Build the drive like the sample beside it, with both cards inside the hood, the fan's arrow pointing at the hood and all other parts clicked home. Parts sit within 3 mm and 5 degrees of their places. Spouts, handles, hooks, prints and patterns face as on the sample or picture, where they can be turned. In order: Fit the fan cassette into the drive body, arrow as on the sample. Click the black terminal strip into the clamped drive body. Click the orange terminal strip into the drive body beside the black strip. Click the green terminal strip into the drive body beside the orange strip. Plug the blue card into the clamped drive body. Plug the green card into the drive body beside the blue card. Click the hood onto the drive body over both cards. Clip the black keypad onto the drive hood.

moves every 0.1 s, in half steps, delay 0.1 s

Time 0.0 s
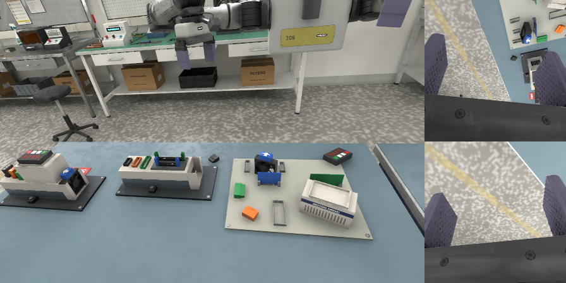C536 R486552424501599489432492428094e450527500 L588528377491600499443494418094e658501421

hold
B504500500
B515500500
B529500500
B544500500
B554500500
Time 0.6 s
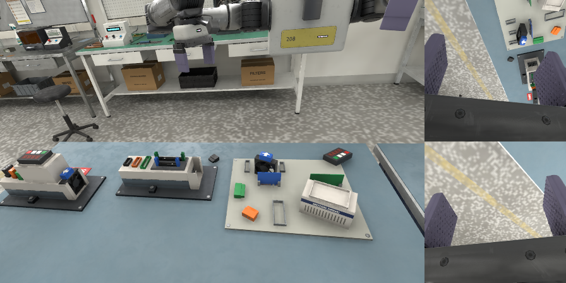C536 R484552415501599489432492428094e448527490 L586528368491600499442494418094e657501411

B561500500
B564500500
B562500499
B555500499
B545500500
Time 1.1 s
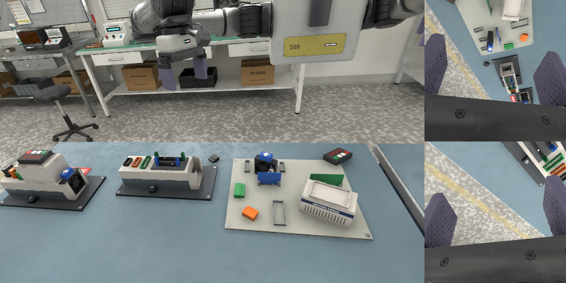C536 R478552383501599488431492428094e443527460 L580528336491600498442494419094e651501381

B533500500
B518500500
hold
hold
hold
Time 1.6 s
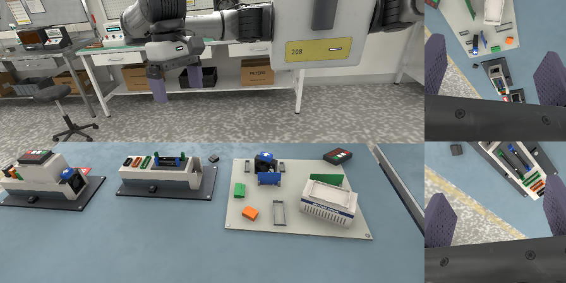C536 R477552375501599489431492428094e441527450 L579528328492600499442494419094e650501372

hold
hold
hold
hold
R505512506498508498460
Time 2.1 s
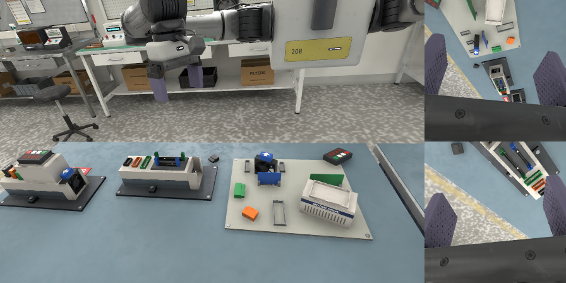C536 R477552375501599489431492428094e442527451 L579528328491600499442494418094e650501372

R509528507495518494460
R513550515491534489460
R518564520485548485500
R522574522481558486460
R522576522477564486460
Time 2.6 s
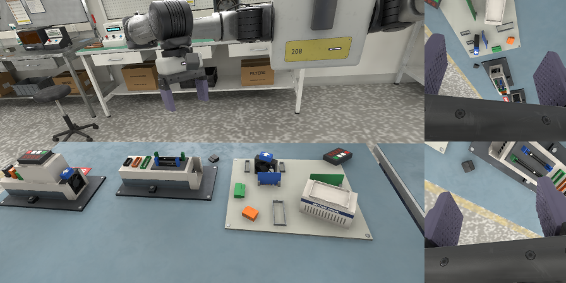C536 R481565378504597478411493455070e439532459 L579528328491600499442494419094e650501372

R522576520475566488500
R520576522473566490500
R518576522473566492500
R516576523474566496500
R516576523472566500500
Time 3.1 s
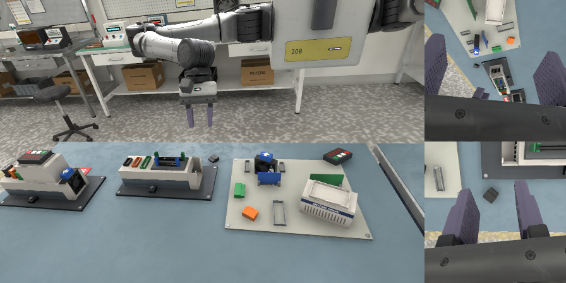C536 R485585384491590457401496513039e437539467 L579528328491600499442494418094e650501372

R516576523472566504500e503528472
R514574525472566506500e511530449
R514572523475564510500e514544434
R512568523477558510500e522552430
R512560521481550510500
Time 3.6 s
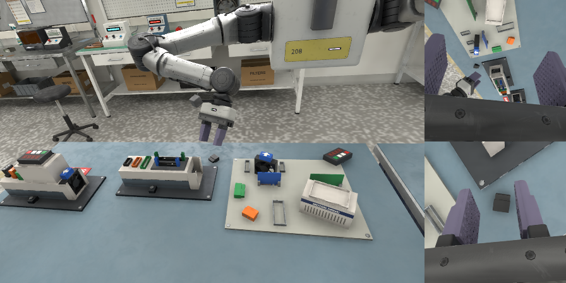C536 R490605391456576452426500567039e440549454 L579528328492600499442494418094e650501372

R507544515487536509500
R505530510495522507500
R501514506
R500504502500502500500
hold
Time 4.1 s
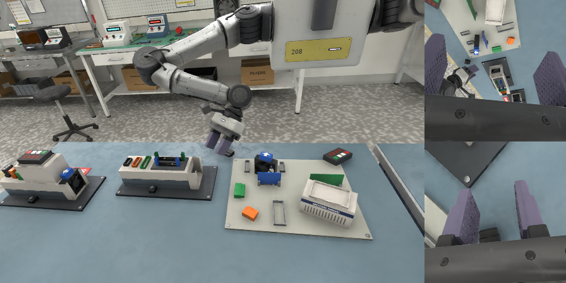C536 R490611393447572455436500577039e444556447 L579528328492600499442494419094e650501372

R500500500
R500498500500500500506
R502486498
R507470493502498500500
R528448477504492498500
R553436461504488496500
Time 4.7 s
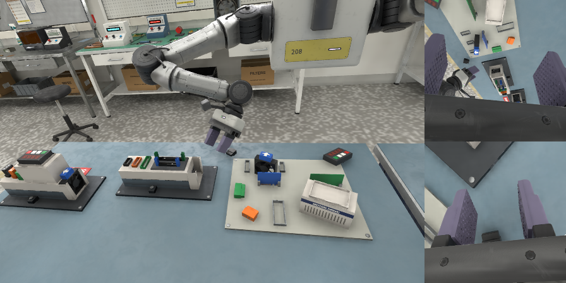C536 R494603390449573454433500574045e444554445 L579528328491600499442494418094e650501372

R574436447505482493500e531476425
R585446438507478491500e541476416
R592458434509476491500e548480411
R594472433509476491500
R587488440509478493500
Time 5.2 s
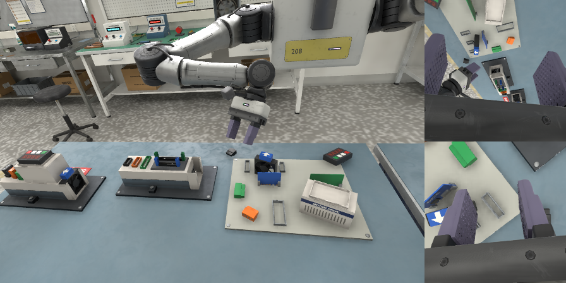C536 R514592375462579452421500562045e455549424 L579528328492600499442494419094e650501372

R574502449508482495500
R549514467504488496500
R525520484502494498500
R508514495
hold
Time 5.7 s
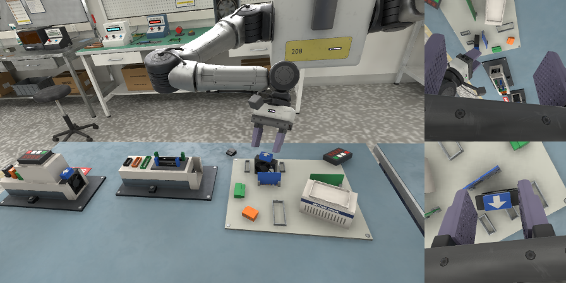C536 R526595368469582452416500554045e462551415 L579528328492600499442494419094e650501372

R500500500
hold
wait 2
R498504498
R498510496
R495518494
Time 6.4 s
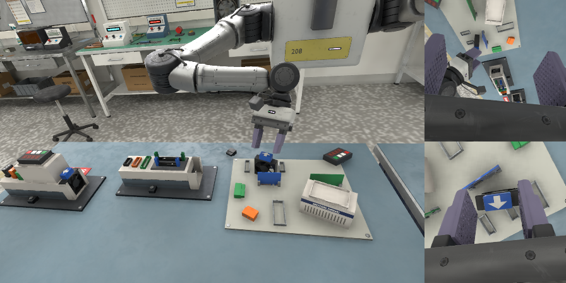C536 R525596367469582452416500554045e462552415 L579528328491600499442494419094e650501372

R495522494
R495520494
R498514496500500500474
R498506498
R498504498e498494500
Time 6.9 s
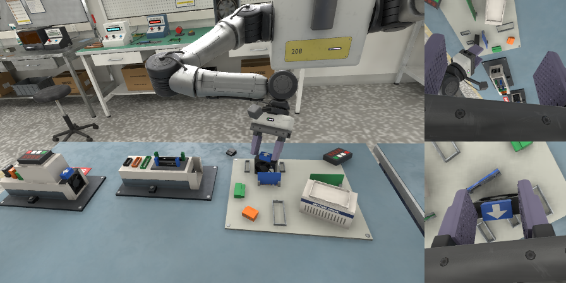C536 R524600366469582452416500554045e462554416 L579528328491600499442494418094e650501372

hold
R500500500
hold
hold
hold
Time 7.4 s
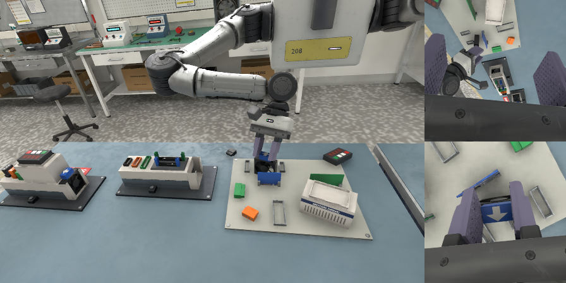C536 R524600366469582452416500554031e462553415 L579528328491600499442494418094e650500372

hold
R498486500500496500500
R494474499500490500500
R480464498500474500500
R466462499500454500500
R454464498500438498500
R448470499500432498500
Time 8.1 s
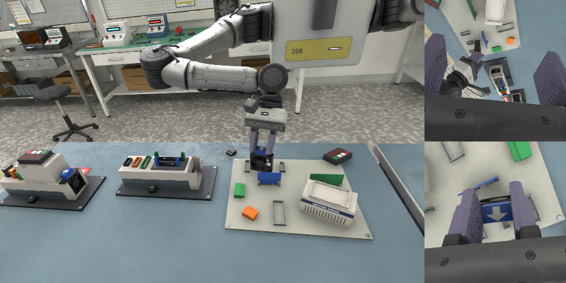C536 R520593366481582446406500533031e452547427 L579528328491600499442494418094e650500372

R448474499500430500500e439466604
R450476500500430500500e452470597
R450478500500428500500e464476588
R450480500500428500500e471480577
R450484502500430500500
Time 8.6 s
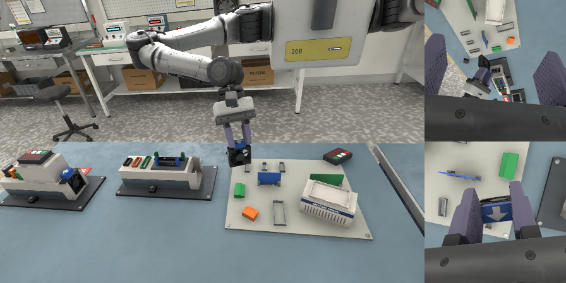C536 R505586366520582447406500466031e441540450 L579528328491600499442494419094e650501372

R450484502500432500500
R448486505500432500500
R448486505498432500500
R448488507498430500500
R448488507500430500500
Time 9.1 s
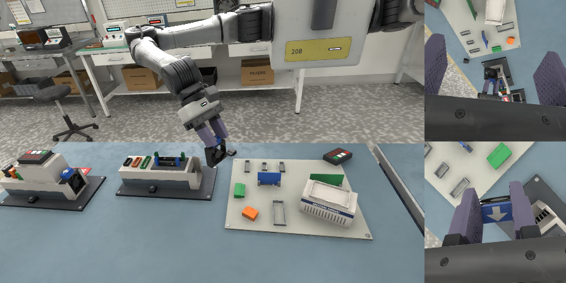C536 R493583367545582464437500423031e439539458 L579528328491600499442494418094e650501372

R450492506500434500500
R454496504500444500500
R466500503498460500500
R476504504500474500500
R488504503500486502500
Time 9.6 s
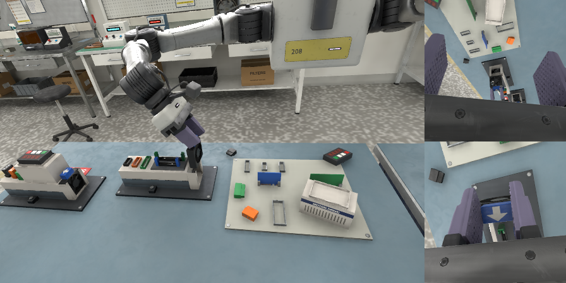C536 R481582368557581489481500402031e440541454 L579528328491600499442494419094e650501372

hold
hold
hold
R500506498500502500500
R500510498
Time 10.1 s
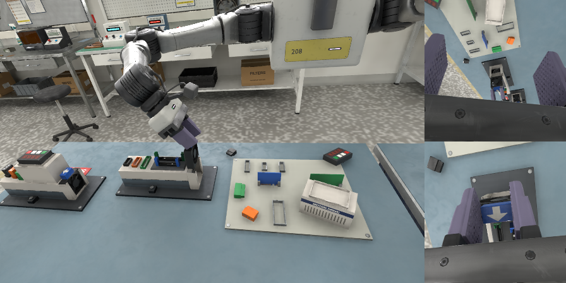C536 R481582368556582490483500401031e440541453 L579528328491600499442494419094e650501372

R500516498500502500500
R500520498
R498530500
R500538500e500502500
R500552500
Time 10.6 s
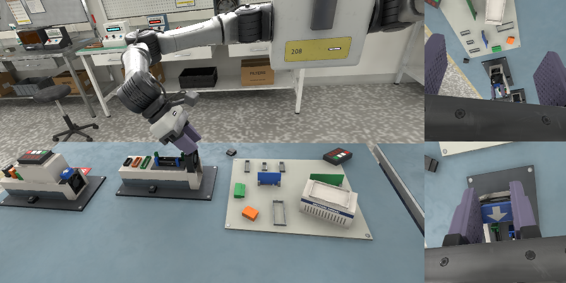C536 R480588368556582490482500402031e440542453 L579528328491600499442494419094e650501372

R500560500
R500560500
R502552500
R502540500
R502528500
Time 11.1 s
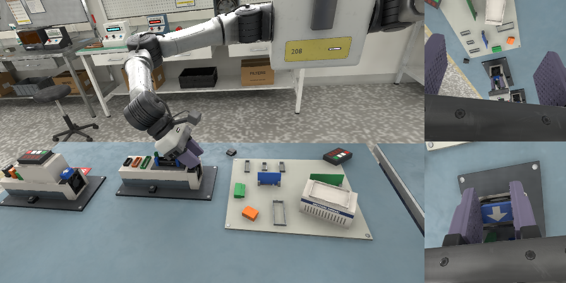C536 R480599368557582490482500402031e441545452 L579528328491600499442494419094e650501372

R500522500
R502520500
R502512500
R502502500
R502500500
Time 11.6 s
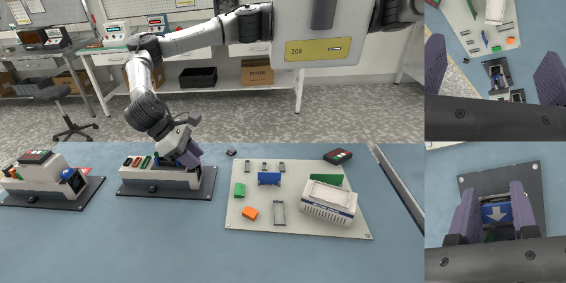C536 R480599368557582490482500402031e441545452 L579528328491600499442494418094e650501372

hold
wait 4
R500500500500500500511
hold
hold
hold
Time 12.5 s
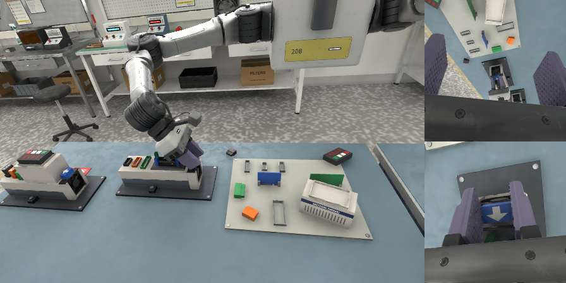C536 R480599368556582490482500402034e441545452 L579528328491600499442494419094e650501372

hold
hold
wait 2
R496486500
R492472503500502500500
R497464510500506498500
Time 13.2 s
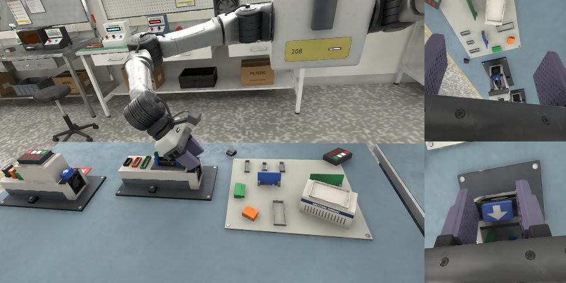C536 R480596368556582489482500402042e440544453 L579528328491600499442494418094e650501372

R506466522500512496500
R530480544497524494500
R552500562497536490500
R567520574495542488500
R571532578495544486500
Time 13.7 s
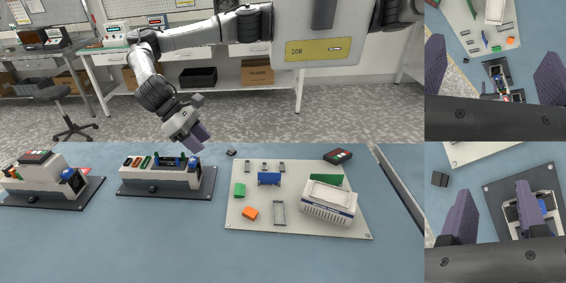C536 R488593380557578474459500409042e437543468 L579528328491600499442494419094e650501372

R571544574493544489500
R566554568493542489500
R555560557495534490500
R540560543495524492500
R522548524498512496500
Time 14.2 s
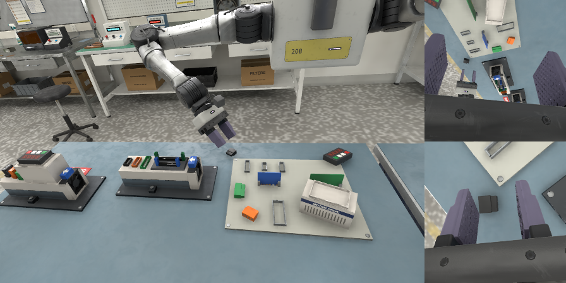C536 R504608397551571451431500428042e437544481 L579528328491600499442494418094e650501372

R511534511500504498500
R502518502500502500500
hold
hold
hold
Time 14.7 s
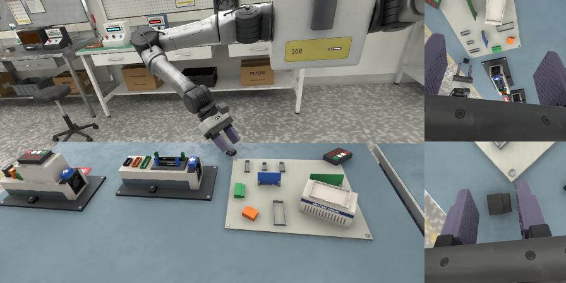C536 R505611397551571451430500428042e437545480 L579528328491600499442494419094e650501372

R500504498
R502508496
R503516494
R505522493
R503518494
R502512496500500500473
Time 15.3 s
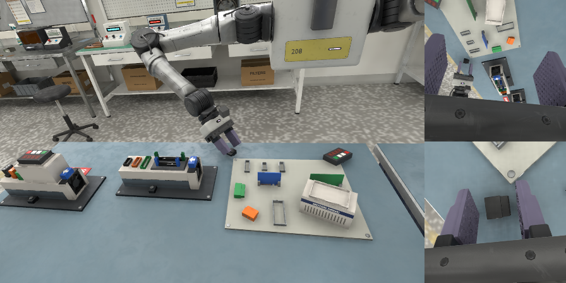C536 R506615396551571451430500428042e437547477 L579528328492600499442494418094e650501372

hold
R502504500
hold
hold
hold
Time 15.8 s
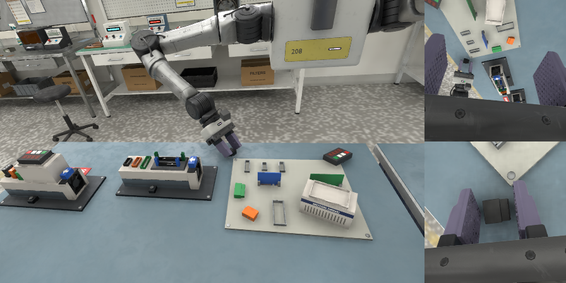C536 R506616396551571451430500428026e437548476 L579528328492600499442494419094e650501372

hold
hold
hold
R498488498500502500500
R494476497
R477476492500504500500
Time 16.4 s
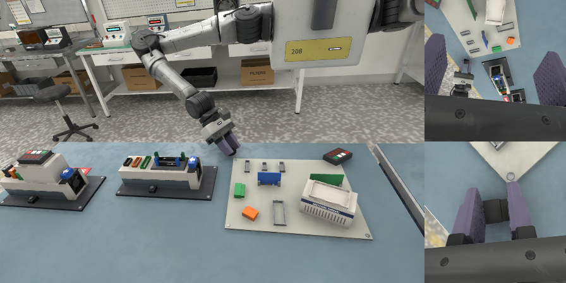C536 R506614395550571450430500429025e437547477 L579528328491600499442494419094e650501372

R463486485500506500500
R463500485500506500500
R477510490500504500500
R490512495
hold
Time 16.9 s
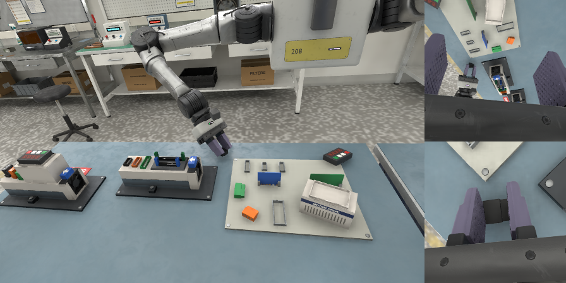C536 R499614393548571449427500432025e437546479 L579528328491600499442494418094e650501372

hold
hold
R500504500
R500510500
R500512500
R500510500
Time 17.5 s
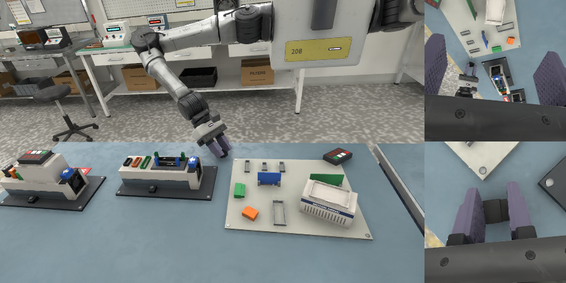C536 R499615393548571448427500432025e437546478 L579528328491600499442494418094e650501372

hold
hold
hold
R500500500498500500511
hold
hold
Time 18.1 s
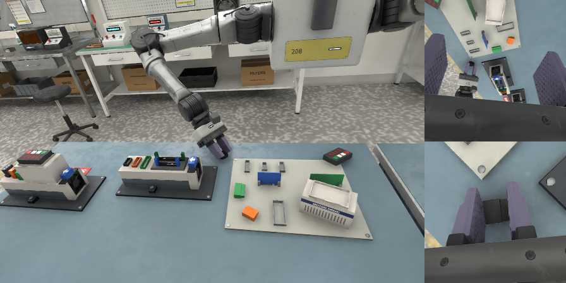C536 R499616393548570448427500432025e437547478 L579528328491600499442494419094e650501372

hold
hold
hold
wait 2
R496486504
R493474509502498502503
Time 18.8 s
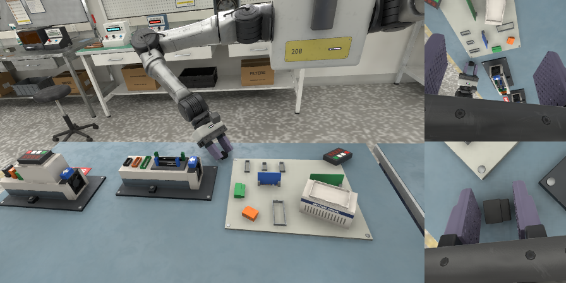C536 R499616393548570448427500432036e437546479 L579528328491600499442494418094e650501372

R489468513507492507500
R491472513513482513500
R497478512520466522500
R501488512525454532500e498494456
R501494510526450540500
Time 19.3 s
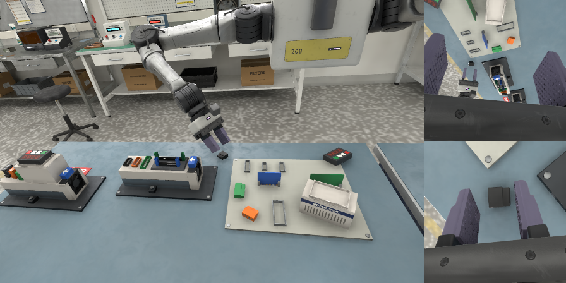C536 R497609396545583468443500418039e437544478 L579528328491600499442494418094e650501372

R499496508524448544500
R499500508520448546500
R499502506514448549500
R498504504510448549500
R498504502506448550500
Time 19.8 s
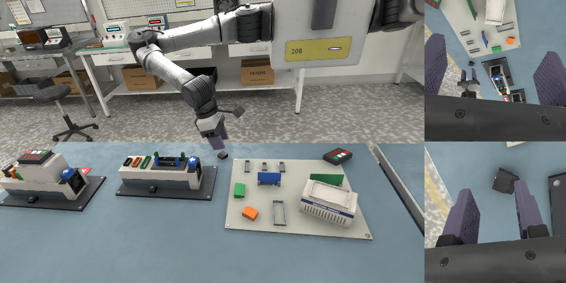C536 R497609398518598496482499402039e439544460 L579528328492600499442494419094e650501372

R498502500500448550500e516496434
R498502500496448551500
R498502498492448549500
R500504496488448547500
R501504494482448548500
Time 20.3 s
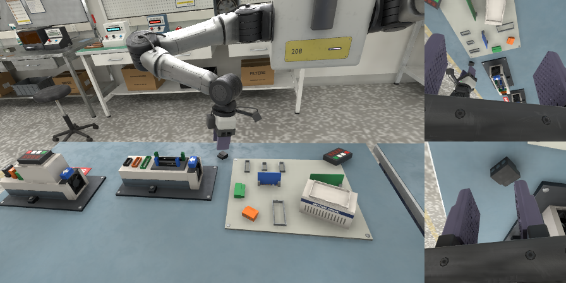C536 R496609398472596490533500406039e443544445 L579528328492600499442494419094e650501372

R505504491478450544500
R507506491477454538500e513508469
R505506493479462530500
R506506497484472522500
R506506499489482513500
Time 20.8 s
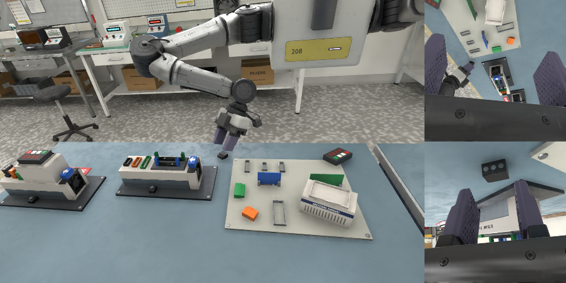C536 R497610396454580462564500423039e446547438 L579528328492600499442494418094e650501372

R504506500
hold
hold
hold
R498504498
